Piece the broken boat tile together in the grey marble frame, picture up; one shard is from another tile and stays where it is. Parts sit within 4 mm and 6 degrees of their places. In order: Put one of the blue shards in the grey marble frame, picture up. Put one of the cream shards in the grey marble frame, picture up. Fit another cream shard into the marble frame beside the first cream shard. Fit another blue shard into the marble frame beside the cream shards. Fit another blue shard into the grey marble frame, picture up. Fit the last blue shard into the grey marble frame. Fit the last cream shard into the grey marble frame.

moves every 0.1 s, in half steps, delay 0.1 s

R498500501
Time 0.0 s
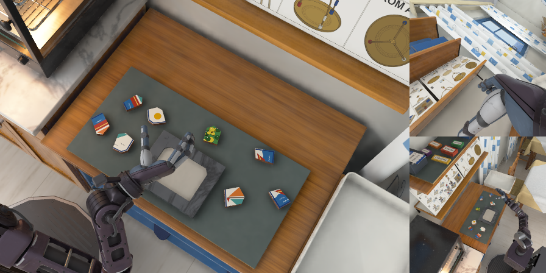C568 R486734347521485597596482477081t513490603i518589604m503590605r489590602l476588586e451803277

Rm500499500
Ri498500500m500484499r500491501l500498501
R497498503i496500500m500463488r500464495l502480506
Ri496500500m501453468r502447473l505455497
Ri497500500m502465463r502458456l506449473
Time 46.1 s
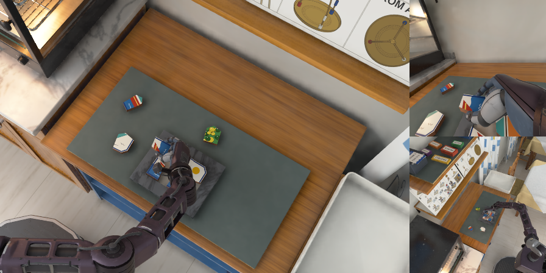C568 R479821373438567541555500584019t513518604i513560605m506537552r491536547l482535543e457766286

R497446500
R497460500
R497480500
hold
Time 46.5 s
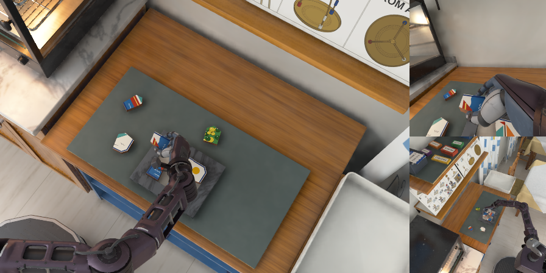C568 R479813372438567541555500584019t513518604i513560605m506537552r491536547l482535543e457763284

hold
R487496516506500500500
R479494531514502501500
R474494540520504502500
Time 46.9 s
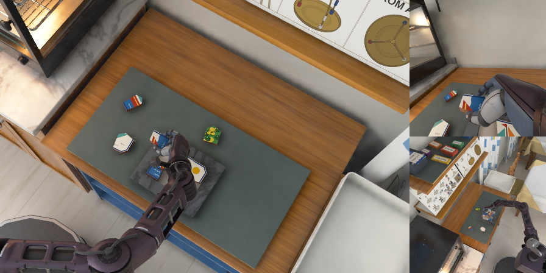C568 R477812375438565544555497583019t513518604i513560605m506538552r491536547l482535543e457763285

R475494542520506502500
R474492543521508503500
R474490543522510505500
R475488542524514506500
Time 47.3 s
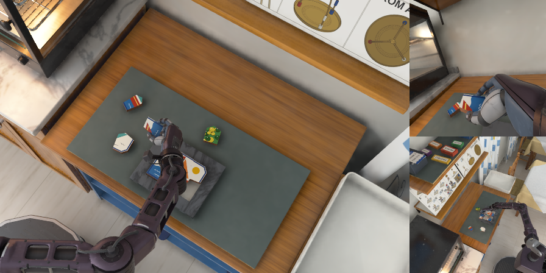C568 R472811384439557555559487579019t513518604i513560605m506538552r491536547l482535543e457768286

R478486539525518508500
R486486533525522508500
R494486524523528509500
R506488510520534512500
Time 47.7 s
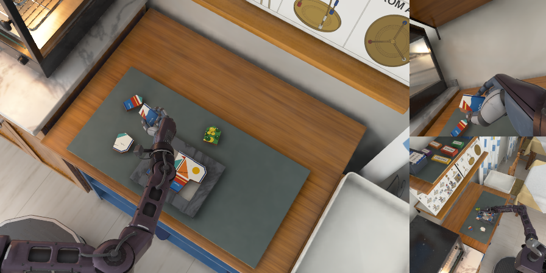C568 R470808392446543572571478567019t513518604i513560605m506538552r491536547l482535543e456777285

R516490497516538513500
R527492480510540512500
R537496463506542513500
R546502443499544514500
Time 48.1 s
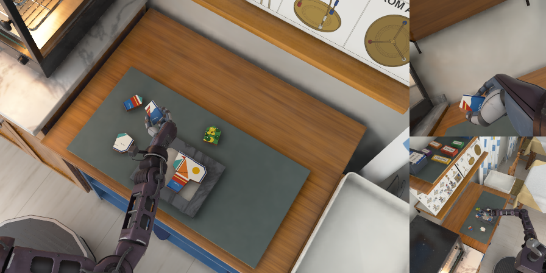C568 R476807389464533587588481544019t513518604i513560605m506538552r491536547l482535543e452791277

R550508426493544514500
R550508413489542512500
R548510408486538512500
R543510401482534510500
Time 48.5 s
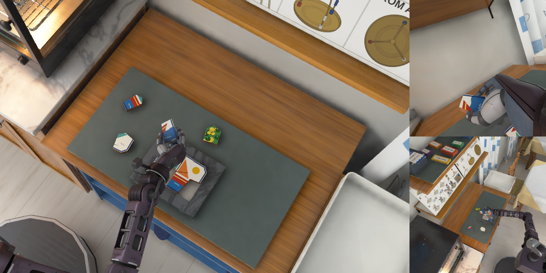C568 R486809373486538592598492518019t513518604i513560605m506538552r491536547l482535543e447795265

R534508404478530508500
R525504408480524507500
R517500421481520505500e494432450
R512500430483516504500e488458458
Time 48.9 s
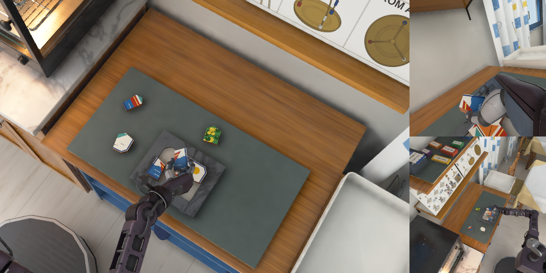C568 R493811354500550587600498501019t513518604i513560605m506538552r491536547l482535543e446783254

R507498431480514504500e479486460
R504496434481510503500e474504459
R503492438483508501500
R500492445483508501500
